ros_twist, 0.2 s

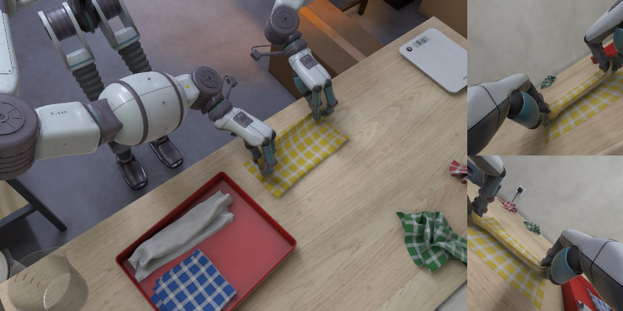R 711 119 890, 48 1 -88, 84 27 46, 0, tips 15 53 152, 30 59 154, 5 66 156. L 667 333 894, 48 0 -88, -88 0 -48, 0, tips 15 -50 153, 30 -59 154, 5 -65 154. Base. Camera 1067 -233 1790, -41 29 -87, 58 81 0

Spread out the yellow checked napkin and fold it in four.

right_twist: {linear: {x: -0.015, y: 0.002, z: -0.017}, angular: {x: -0.01, y: -0.07, z: 0.00}}
right_gripper: {position: 0.000}
right_thumb: {thumb_x: 0.000, thumb_y: 0.000, thumb_z: 0.000}
right_index: {index_x: 0.000, index_y: 0.000, index_z: 0.000}
right_middle: {middle_x: 0.000, middle_y: 0.000, middle_z: 0.000}
left_twist: {linear: {x: -0.021, y: 0.002, z: -0.027}, angular: {x: -0.01, y: -0.08, z: -0.01}}
left_gripper: {position: 0.000}
left_thumb: {thumb_x: 0.000, thumb_y: 0.000, thumb_z: 0.000}
left_index: {index_x: 0.000, index_y: 0.000, index_z: 0.000}
left_middle: {middle_x: 0.000, middle_y: 0.000, middle_z: 0.000}
cmd_vel: {linear: {x: 0.000, y: 0.000}, angular: {z: 0.00}}
